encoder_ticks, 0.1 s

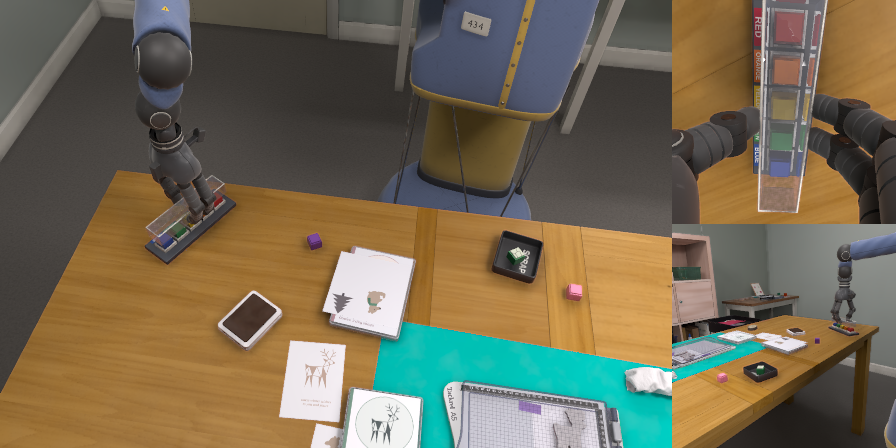R joints 128 57 -131 98 -80 18 55, 739 -526 74, 0 0 -100, 34 94 -1, 34, tips 0 -28 176, 15 28 178, -15 28 178. Torso joints 469. Camera 1414 15 1035, -59 -19 -78, -31 95 1
3503,2697,556,3166,1143,2250,2679,34,0,-28,176,15,28,178,-15,28,178,469

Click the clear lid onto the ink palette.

3501,2698,556,3166,1144,2248,2680,19,0,-6,168,15,11,173,-15,9,172,469
